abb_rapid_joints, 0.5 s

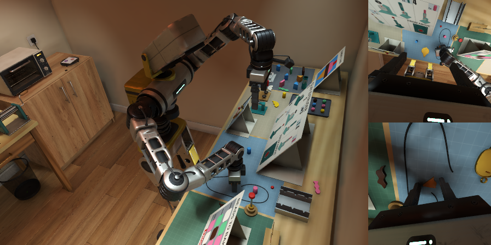R joints 68 39 -92 107 -111 80 -131, 392 -133 14, 0 0 -100, -36 93 0, 48. L joints 132 0 -108 59 -46 98 -125, 449 -20 409, 0 0 -100, 0 -100 0, 110. Torso joints 465. Base. Camera 629 -822 982, -41 65 -64, 89 45 -12
T_ROB_R: MoveAbsJ [68.4,38.6,-91.9,106.5,-110.6,80.3,-130.9], vmax, fine, tool0;
T_ROB_R: g_MoveTo 47.7;
T_ROB_L: MoveAbsJ [131.7,0.4,-107.9,59.3,-46.1,98.4,-124.5], vmax, fine, tool0;
T_ROB_L: g_MoveTo 110.0;
Set_torso [465.1];
Set_base [0.0,0.0,0.0];

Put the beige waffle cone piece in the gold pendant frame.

T_ROB_R: MoveAbsJ [68.3,38.6,-91.9,106.4,-110.8,80.3,-130.5], vmax, fine, tool0;
